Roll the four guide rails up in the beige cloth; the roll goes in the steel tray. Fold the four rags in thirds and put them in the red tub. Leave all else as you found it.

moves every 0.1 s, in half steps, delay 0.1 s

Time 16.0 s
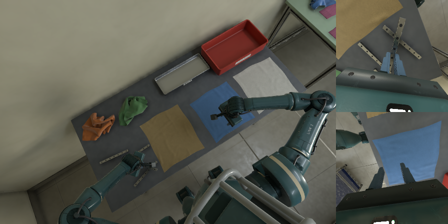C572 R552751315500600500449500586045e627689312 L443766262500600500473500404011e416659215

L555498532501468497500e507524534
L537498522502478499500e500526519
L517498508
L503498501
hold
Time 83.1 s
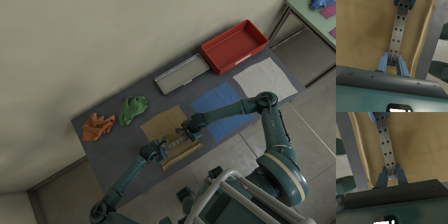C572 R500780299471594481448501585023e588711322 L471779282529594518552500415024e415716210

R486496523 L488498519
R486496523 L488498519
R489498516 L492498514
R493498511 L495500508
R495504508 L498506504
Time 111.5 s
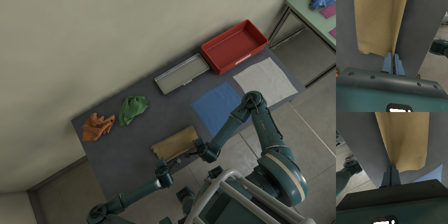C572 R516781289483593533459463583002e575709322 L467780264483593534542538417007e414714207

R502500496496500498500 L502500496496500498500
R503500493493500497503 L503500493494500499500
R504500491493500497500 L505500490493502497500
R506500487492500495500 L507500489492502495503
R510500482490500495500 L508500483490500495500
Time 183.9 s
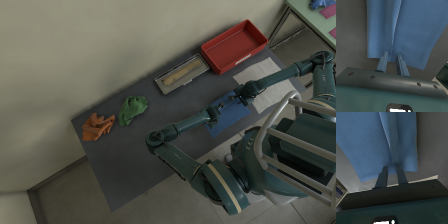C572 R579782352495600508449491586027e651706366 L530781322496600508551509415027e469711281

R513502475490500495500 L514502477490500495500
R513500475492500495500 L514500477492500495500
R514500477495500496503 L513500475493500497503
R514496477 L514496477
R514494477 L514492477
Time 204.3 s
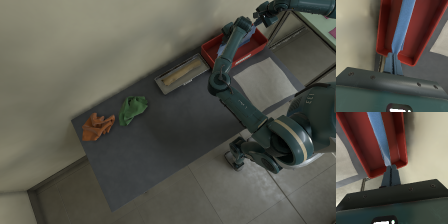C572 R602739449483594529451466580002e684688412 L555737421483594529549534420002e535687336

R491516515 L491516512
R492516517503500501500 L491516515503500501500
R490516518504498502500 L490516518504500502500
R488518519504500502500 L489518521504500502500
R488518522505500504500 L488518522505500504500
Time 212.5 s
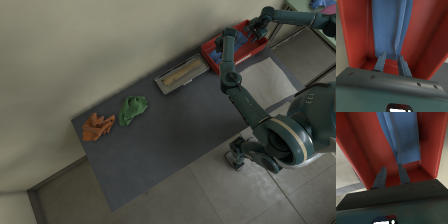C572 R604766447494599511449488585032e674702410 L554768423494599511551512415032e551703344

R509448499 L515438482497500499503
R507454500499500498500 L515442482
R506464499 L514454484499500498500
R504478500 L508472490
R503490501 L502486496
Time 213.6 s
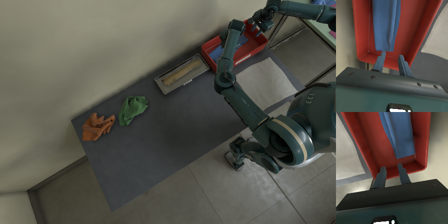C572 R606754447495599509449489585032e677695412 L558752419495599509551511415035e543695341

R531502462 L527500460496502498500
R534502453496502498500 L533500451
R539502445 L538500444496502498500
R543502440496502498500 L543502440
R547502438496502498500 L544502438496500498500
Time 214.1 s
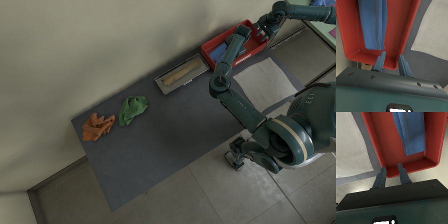C572 R613754437496600507449491586032e687696412 L566753408496600507550508414035e537696336

R547502438496500498500 L543502436496500498500
R544504438496500498500 L541504437496502498500
R542506439496502498500 L540506440496502498500
R544512438496502498500 L542512439
R548520433 L545518435496500498500
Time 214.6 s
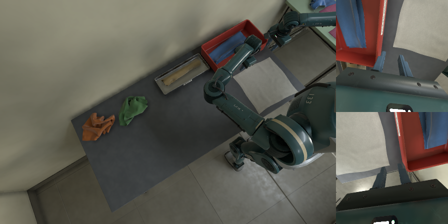C572 R624755422497600505450494586032e701696409 L576753393497600505550506413035e531698332

R549526427496500498500e547500485 L546524429496502498500
R551530426496502498500 L546528427496502498500
R550534425496502498500 L548534426496502498500
R552538424 L549536427496500498500
R548536428496500498500 L545534432496500498500
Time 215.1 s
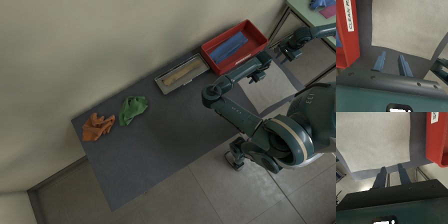C572 R638762401499600503451497587032e713698405 L589760374499600503549503413035e530703329

R543534436 L541532437
R536530445497502499500 L535530446497502499500
R532528452497502499500 L530528453
R523520465 L521520466499502498500
R514512477 L515512479499500498500
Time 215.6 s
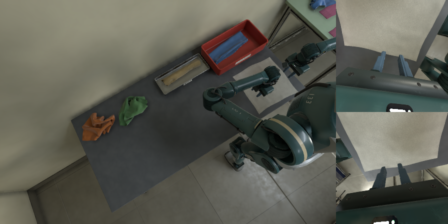C572 R649770385499600500452499588032e721701400 L600769358499600500548501412035e532710328

R506506491 L506506491
R502502496
L500500500
R500500500
R500502500500500500503 L500502500
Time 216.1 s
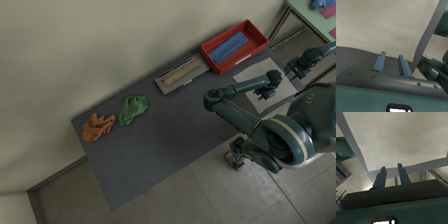C572 R651772382500600500452500588032e722702400 L602771355500600500548500412035e532712328

R502514499500502500500 L498514501500502500500
R501528497500504500500 L497528502500504500500
R501536497500504500500 L497536502500504500500
R501538497500504500500 L497540502500504500500
R501534497 L497536502
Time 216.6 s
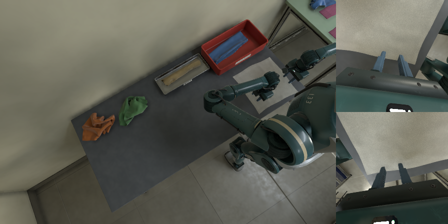C572 R651778382500600500454500589035e722704399 L601777356500600500546500411035e533714327

R501528497 L497528499500502500500
R500520500 L498518501
R500512500 L500512500
R500506500 L500506500
hold
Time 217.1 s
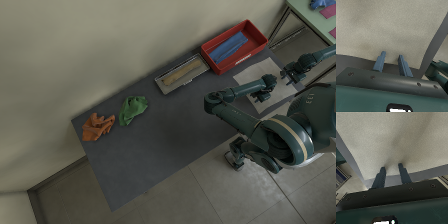C572 R651783381500600500455500589035e721707399 L600782356500600500545500411035e533717326

hold
R500504500500502500493 L500504500500500500493
R500504500500502500490 L500504500500500500490
R500504500500500500490 L500504500500500500490
R500504500500500500497
hold
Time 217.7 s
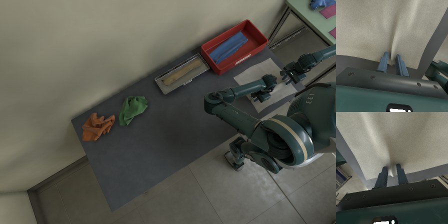C572 R651783381500600500455500589025e721707399 L600782356500600500545500411021e533717326

hold
R500504500500500500494 L500506500500500500496
hold
hold
hold
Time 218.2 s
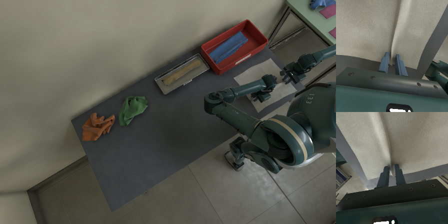C572 R651783381500600501455500590017e720707399 L601782356500600500545501411017e533717326

R501504502498498501494 L500504500499500498494
hold
R501504502500500500500
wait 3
R501504502500500500497 L500506500500500500496
R501504502500500500497
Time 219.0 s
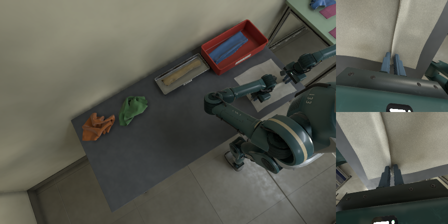C572 R651783381500600500455500589011e721707399 L601782356500600500545500411011e533717326

hold
hold
R501506502499500498495 L500506500500500500495
hold
R501504502
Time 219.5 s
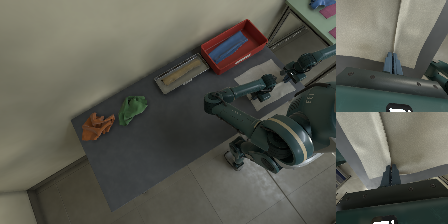C572 R651783381500600500455500589002e721707399 L601782356500600500545500411002e533717326

hold
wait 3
R501496502 L498496501
R499486503e502488503 L498486501
R498472504501500502500e502482503 L497470502
R498462504 L495460503501500502500
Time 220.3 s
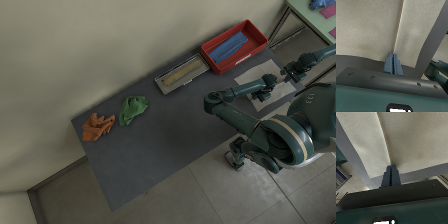C572 R651781382500600500455500589002e721706399 L600780356500600500545500411002e533716326

R496454505503500501500 L494454506502498503500
R495448508503500501500 L494450509
R494448509503500501500 L494446509503500501500
R494446509504500502500 L491446508504500502500
R492444510504500502500 L490444511504500502500
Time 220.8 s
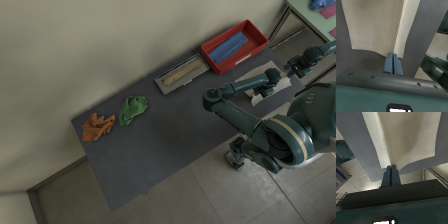C572 R649768383498600502455497589002e722701400 L599767358499600503545503411002e531710327

R490440513504498502500 L490440513505500504500
R487436517506498501500 L486436516505498504500
R484430519507498503500 L482430520505498504500
R480428521508498505500 L478428525508498505500
R479428527509498504500e486468511 L476428526509498506500
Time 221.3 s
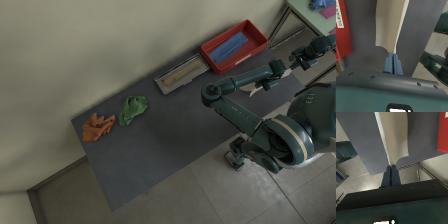C572 R646751387495600507454492588002e721695401 L595750362496600507546508412002e529700329

R478428530509498504500e486466511 L476428529509498506500
R477432531509498504500 L476434529508498505500
R474438530508498505500 L474440530508498505500
R475446532508498505500 L473446533509498506500
R474446535509498504500 L471446537509498506500
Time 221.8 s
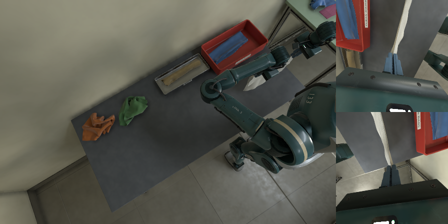C572 R639733395491599514453483587002e717688404 L589732369491599515547517413002e527689329

R471448537509498504500 L469446540509496504500
R468450539508498505500 L466450540509496504500
R466454544509496504500 L463454544508496505500
R466460547509496504500 L465462545508496505500
R466470547508498505500 L466470547508498505500
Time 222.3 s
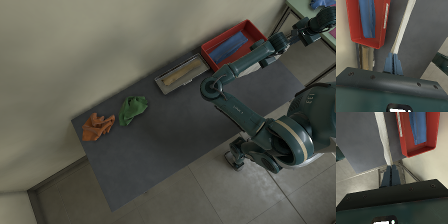C572 R631720405487597522451475584002e711683407 L580719380487597521549525416002e527681328

R465480550507498503500 L464480548508498505500
R464490553507498503500 L464492548507498503500
R462498556506498501500e475496509 L465500550506498501500
R459502563506498501500e468492508 L464502553504498502500
R455502568506498501500 L464502555504498502500
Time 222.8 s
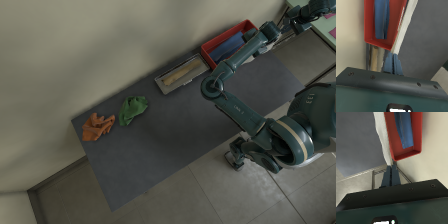C572 R621716419485595526450470581002e704681409 L571715393485595526550530419002e527679328

R456504569504498502500 L462502556504498502500
R458504568504498502500 L465504554504498502500
R458504566504498502500 L468506550504498502500
R463506558504498502500 L472506546504498502500
R468506548503498501500 L475506539503498501500
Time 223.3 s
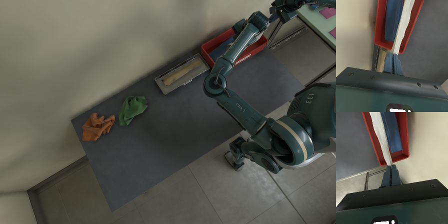C572 R610717437483594528449467580002e693681411 L562716407483594528551533420002e530680331

R477508535 L481506530503498501500
R484512527 L486510523
R489520521 L490520518
R489528516 L491530515
R491538515 L492538514
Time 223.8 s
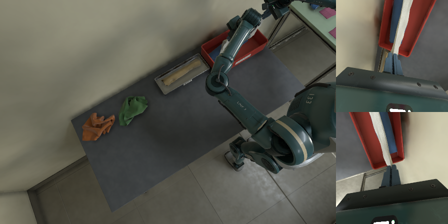C572 R605720445483594529449467579002e686682412 L558719414482594529551534421002e532681333

R493544511 L493542511
R495546510 L495546510
R495546510 L494546509
R495540508 L495538508
R496532505 L499530506
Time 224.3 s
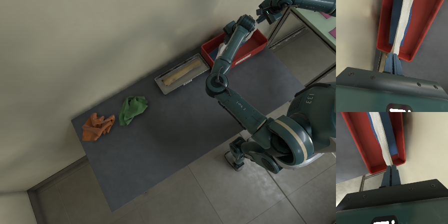C572 R603732448483594529449466579002e685687412 L556731417482594529551534421002e533686334

R499518503 L499520503
R499508503 L498510501
hold
hold
L500500500
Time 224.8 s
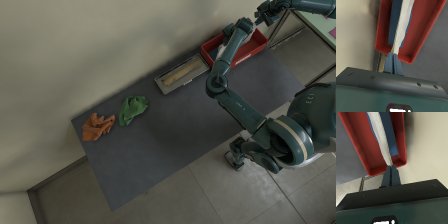C572 R603736449483594529449466579002e684689412 L555734417482594529551534421002e533689334

hold
hold
hold
hold
hold
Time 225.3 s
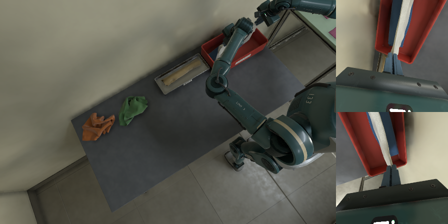C572 R603736449483594529449466579002e684689412 L555734417482594529551534421002e533689334

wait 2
R498506501503498501500 L499504503
R496512505 L497510507
R495518510 L494518509
R492520514 L491520512503500501500
R491522515501500502500 L491522515
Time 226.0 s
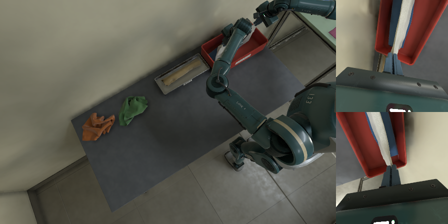C572 R602738450482594530448465578002e684690412 L554737419482594529551534421002e533689335

R491520515504502502500 L491522515503500501500
R490520518504500502500 L492522517504500502500
R488522519504500502500 L488522519505500504500
R486522523507500503500 L486522523507500503500
R485520526508500505500 L485522526508500505500
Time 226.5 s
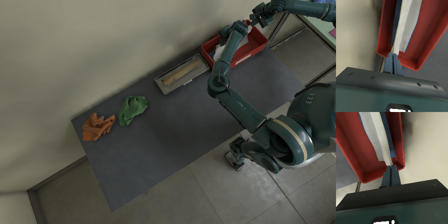C572 R599744455481593532449463577002e681693412 L552743423480593532551538423002e535692336

R485522526509500506500 L485522526508500505500
R487524525509500506500 L487522525509500504500
R485526526510500505500 L487526525510500505500
R484528524510500505500 L486530523511500507500
R484534524511500507500 L485532526511500507500
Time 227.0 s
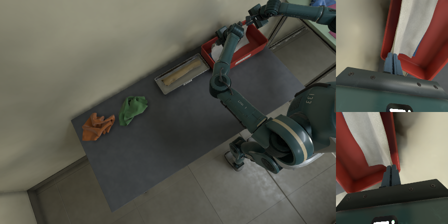C572 R595750461476589539451454574002e678697412 L548749430476589539549546426002e538696337

R485534526512500509500 L485532526513500506500
R488530522511500507500 L488530522511500507500
R490524518510500505500 L490526518510500505500
R493514511 L495514510507500503500
R497508507 L498508504
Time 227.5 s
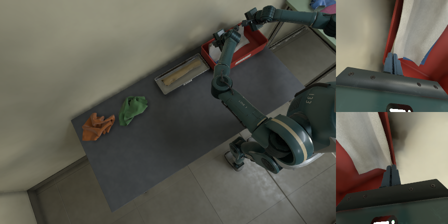C572 R592758467472583547453445569002e675701411 L544757436472583547546555431002e540701338

R498502501501500502500
hold
L500500500
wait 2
R502504496 L502504499
R505510492499502498500 L502510496
